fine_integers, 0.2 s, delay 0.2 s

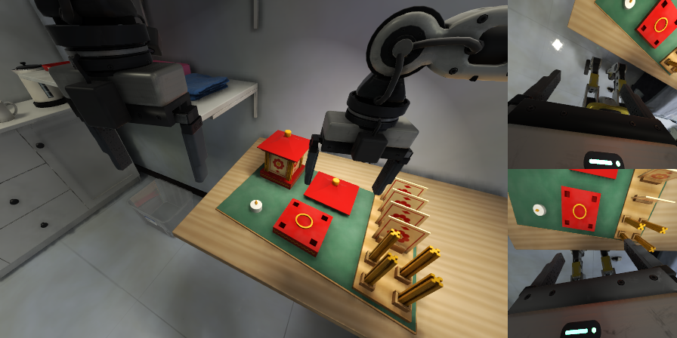R 395 -87 1013, 0 0 -100, 0 -100 0, 110. L 287 186 1089, 0 0 -100, 0 -100 0, 110. Base. Head 12 40. Camera 124 18 1244, 75 17 -64, 22 -98 0
39478,-8743,101296,31404,-26,-41,11000,28706,18643,108861,31391,29,-21,11000,0,0,0,2167,6931

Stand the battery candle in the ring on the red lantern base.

39398,-8864,101296,31417,-21,-1,11000,28701,18583,108922,31402,28,-1,11000,-148,-2,-24,2166,6926
